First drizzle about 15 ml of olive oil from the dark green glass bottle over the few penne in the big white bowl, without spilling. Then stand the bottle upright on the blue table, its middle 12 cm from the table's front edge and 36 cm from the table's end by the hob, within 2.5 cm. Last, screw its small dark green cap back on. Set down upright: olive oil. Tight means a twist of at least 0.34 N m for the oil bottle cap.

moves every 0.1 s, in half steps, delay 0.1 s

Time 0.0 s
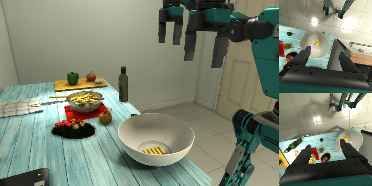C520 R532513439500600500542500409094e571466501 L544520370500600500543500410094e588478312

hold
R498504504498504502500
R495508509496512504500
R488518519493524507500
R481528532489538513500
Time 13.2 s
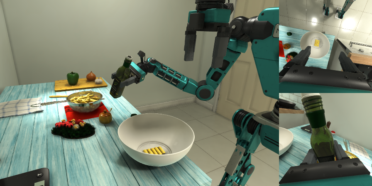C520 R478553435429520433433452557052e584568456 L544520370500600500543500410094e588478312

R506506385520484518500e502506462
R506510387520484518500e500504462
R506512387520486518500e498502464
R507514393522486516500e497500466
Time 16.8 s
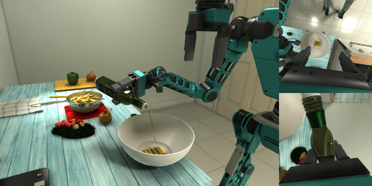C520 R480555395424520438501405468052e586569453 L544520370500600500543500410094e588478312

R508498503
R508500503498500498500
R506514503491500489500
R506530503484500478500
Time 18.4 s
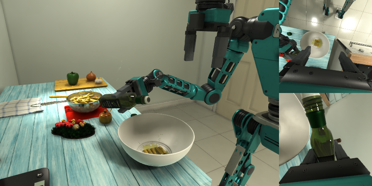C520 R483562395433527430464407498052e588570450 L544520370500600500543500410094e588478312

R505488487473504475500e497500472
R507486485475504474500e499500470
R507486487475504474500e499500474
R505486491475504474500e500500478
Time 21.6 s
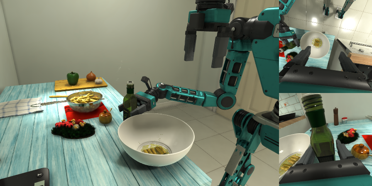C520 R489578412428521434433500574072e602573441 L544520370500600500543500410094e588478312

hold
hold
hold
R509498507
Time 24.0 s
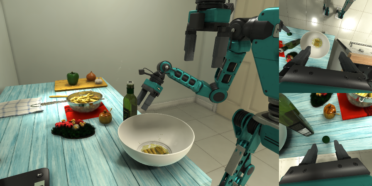C520 R504587444449582473453500588056e600571458 L544520370500600500543500410094e588478312

hold
R494508497502500500492
R485518493
R475530489
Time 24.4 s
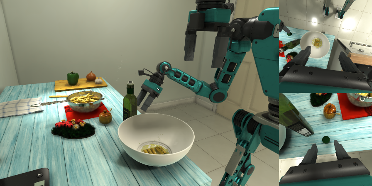C520 R504588444449582474453500588052e600571457 L544520370500600500543500410094e588478312

R468540485
R473540487
R479532490
R487522493e497498510
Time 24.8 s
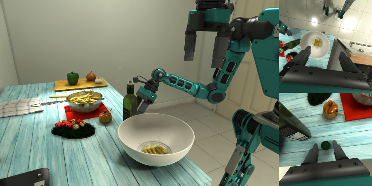C520 R497596441449582474453500588048e596571456 L544520370500600500543500410094e588478312

R494512497e500496518
R500506500e501498512
hold
R500500500
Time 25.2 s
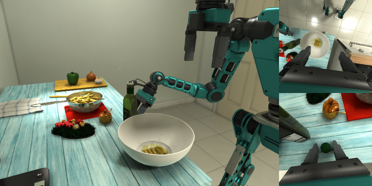C520 R496599440449582474453500588048e596571458 L544520370500600500543500410094e588478312

R500498500498500500460
R500500500498500500460
R500500500500500500460
R500500500500500500460
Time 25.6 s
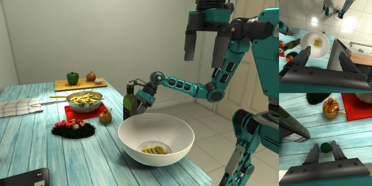C520 R496599440449582473453500588039e596571458 L544520370500600500543500410094e588478312

R500500500500500500465
R500500500
hold
hold
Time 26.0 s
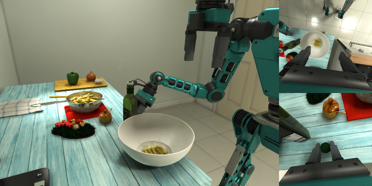C520 R496599440449582473453500588032e596571458 L544520370500600500543500410094e588478312

R500488500 L494506505500504504500
R500474500 L487514509503510510500
R500454500 L476526519504516520500
R500436500 L464536526505522528500
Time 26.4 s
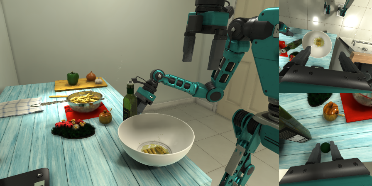C520 R496595440449582473453500589032e595571458 L542522372494600502538504408094e588479312

R500420498500494500500e469490509 L455546535506530536500
R499410494500488500500e458482526 L450552539508534541500
R501412488500478500500e453472549 L448552542510536541500
R504418483500468500500e449468548 L448552544508536543500
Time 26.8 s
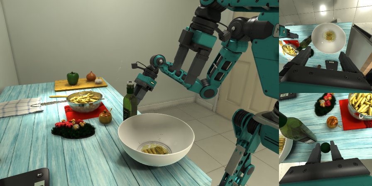C520 R496576439451582470448500585032e589568462 L532532380469594511513516402094e587485311

R504424479500460500500e447460552 L448552544508536543500
R504428478500454500500e445452552 L450550543508536543500
R506432477500450498500e445444552 L450548545508536543500
R506432475498450500500e445436554 L452550545510536543500
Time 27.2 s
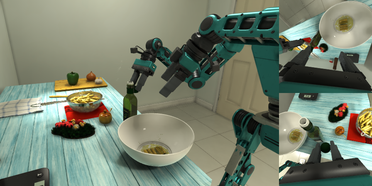C520 R497560435463582457424499565032e577559474 L521543389446579528480520404094e586496310

R503434474498452500500e447430550 L452550545510536543500
R499440474500456500500e448430538 L452548545508536543500
R495452474500462500500e454438523 L454548545508536543500
R493466475498470500500e463452510 L456548543508536541500
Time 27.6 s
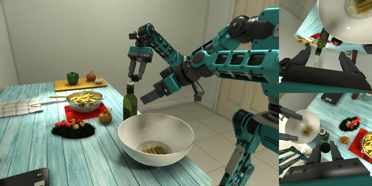C520 R498546429480582447406499534032e565544484 L510554400434557550448515416094e587509311

R492480481498480500500e474472499 L462542538508532537500
R493490487500490500500 L469536533507526531500
R495496492500496500500 L480526522504518524500
L487516513503510514500
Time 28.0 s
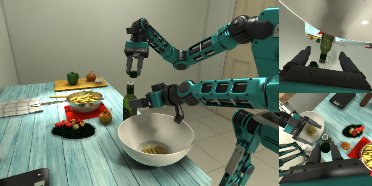C520 R496542425488582444402500522032e558537484 L503563408436536567428503430094e587520319

L492508505503504506500
L496502502500502502500
hold
L500498498
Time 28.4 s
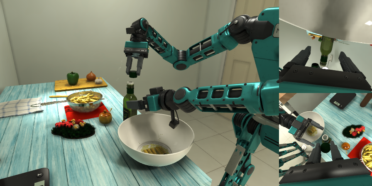C520 R496542425488582444402500521032e558537484 L502564409437532570426500433094e586522322

hold
hold
hold
hold
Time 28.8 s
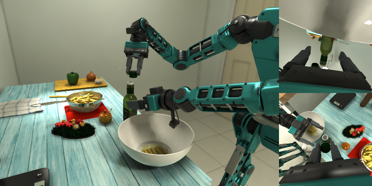C520 R496542425488582444402500521032e558537484 L502564409437533570426500433094e586522322

hold
L494502505
L489506511
L480512522
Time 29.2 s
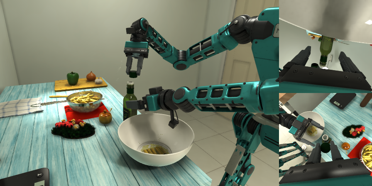C520 R496542425488582444402500521032e558537484 L501565409437533570426500433094e586522323

L473514531
L471516533
L473514531
L478510522
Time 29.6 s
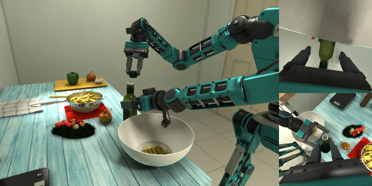C520 R496542425488582444402500521032e558537484 L495568416437533570426500433094e584520335

L485506514
L493502507
hold
hold
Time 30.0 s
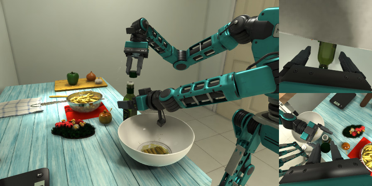C520 R496542425488582444402500521032e558537484 L492569419437533570426500433094e583520344

L500500498500500500460
L500500500500500500460
L500500500500500500460
L500500500500500500460
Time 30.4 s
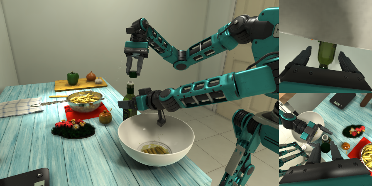C520 R496542425488582444402500521032e558537484 L492569419437533570426500433085e583520344

L500502500500500500460
L500502500500500500460
L502500500500500500460
L500500500500500500460
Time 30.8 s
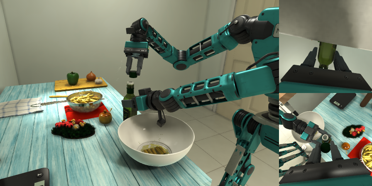C520 R496542425488582444402500521032e558537484 L492569419437533570426500433049e584520344

L500500500500500500490
L500500502500500500490
L500500500500500500490
hold
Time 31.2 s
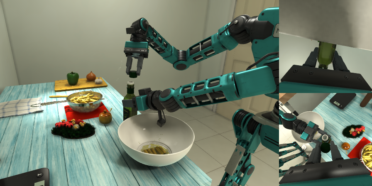C520 R496542425488582444402500521032e558537484 L492569419437533570426500433048e584520344

hold
hold
hold
hold
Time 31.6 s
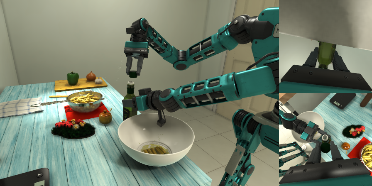C520 R496542425488582444402500521032e558537484 L492569419437533570426500433048e583520344

hold
hold
R497500492
R496502480
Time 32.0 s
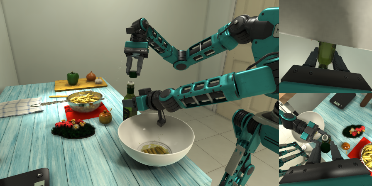C520 R496542425488582444402500521032e558537484 L492569419437533570426500433048e584520344

R493502467
R492504459
R492506465
R493510475
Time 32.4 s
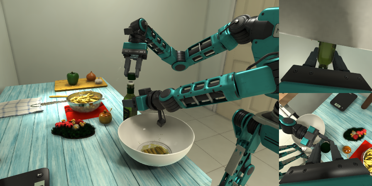C520 R495543418488582444402500521032e555537480 L492569419437533570426500433048e584520344

R497510488
R500508496
R500508500
R500510500
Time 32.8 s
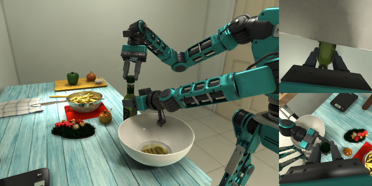C520 R494545415488582444402500521032e555538478 L492569419437533570426500433048e584520344

R500512500
R500512500
R500512500
R500512500
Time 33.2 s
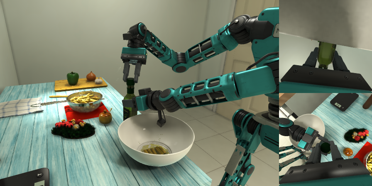C520 R494547415488582444402500521032e555539478 L492569419437533570426500433048e584520344

R500510500
R500508500
hold
hold
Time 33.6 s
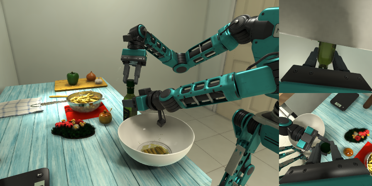C520 R494548415488582444402500521032e556540479 L492569419436533570426500433048e584520344

R498508500500520500500
R498508502500544500500e521518508
R498508502502564500500e524526504
R496508502500576498500e522526498 L500500500
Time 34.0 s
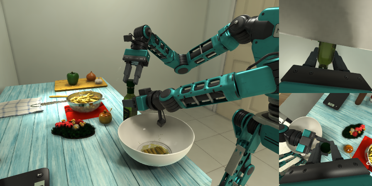C520 R494548415475582448409500542032e558541480 L492569419436532570426500433048e584520344

R496508502500580498500e515524488
R496508504500582498500e504522476
R496508504500584498500e490506479
R498508504500582498500e473478491
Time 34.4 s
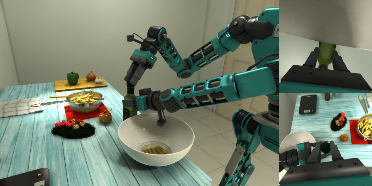C520 R493549416450582471450500587032e561546477 L493569419436532570426500433048e584520344

R498508504500582498500e461462492
R500508504500582498500e454460479
R500508504498582498500e450460467
R503508506498580498500e452460459
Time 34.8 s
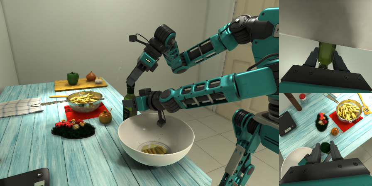C520 R493549417442582506510500600032e553540474 L492569418436532570426500433048e584520344

R502508504498570498500e454448466
R502508500498560498500e452420483
R502508500498556498500e453402489
R504506502498554498500e462406484
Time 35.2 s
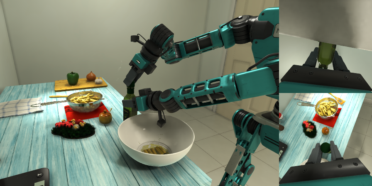C520 R493549418453581533557500582032e542527467 L492569418436532570426500433048e584520344

R504502502498548498514e472420479
R502502502498528498500
R502502500498510500500
hold
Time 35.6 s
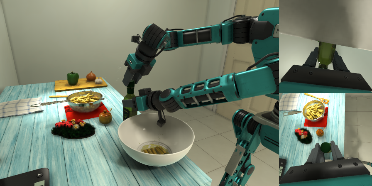C520 R493549418464582545577500563040e536511464 L492569419437533570426500433048e583520344

R500498500
hold
R500498500500496500500e501492506
R498498500500476500500e504482524
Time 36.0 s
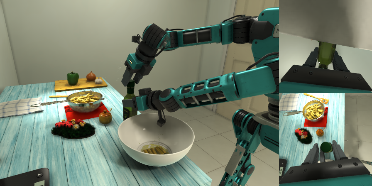C520 R493549418464582544577500563046e536511463 L492569419437533570426500433048e583520344

R498498498500452500500
R498498498500430500500
R498498496500414500500
R499500494500406500500
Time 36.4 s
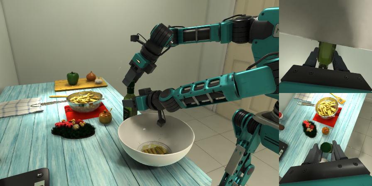C520 R493548418449582526545500589046e539508472 L492569419437533570426500433048e584520344

R499500494500404500500
R499500494500406500500
R501498494500406500500
R502498496500412500500
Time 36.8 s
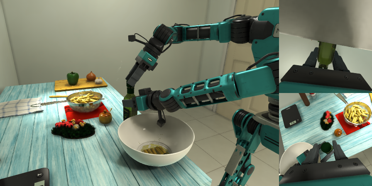C520 R493549417445582485474500597046e550505491 L492569419437533570426500433048e584520344

R502498496500418500500
R502500496500422502500
R502500496500422502500
R504502498500424500500
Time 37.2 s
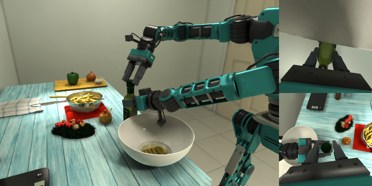C520 R493548416463582456423500564046e557503499 L492569419437533570426500433048e584520344

R506502497500432500500e487496489
R506502497500444500460
R504500498500468502460
R502502498500490500460
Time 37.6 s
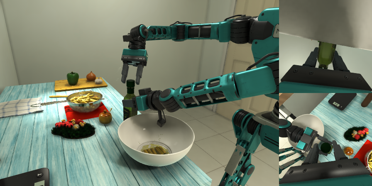C520 R494549415487582444403500523046e555502497 L492569419437533570426500433048e583520344

R500500500
hold
R500500500500500500460
R500500500500500500465
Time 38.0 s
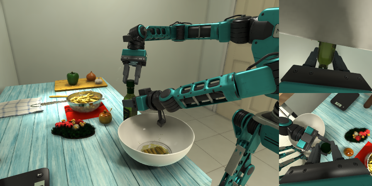C520 R494549415488582444402500522033e554503496 L493569419437532570426500433048e583520344

hold
hold
hold
R500504500500510500500
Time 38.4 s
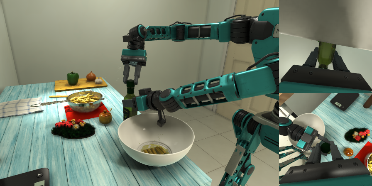C520 R494549415488582444402500522032e554503496 L492569419437532570426500433048e583520344

R500508500500522500500
R498508502500546500500
R496508502500566500500
R496508502500576500500
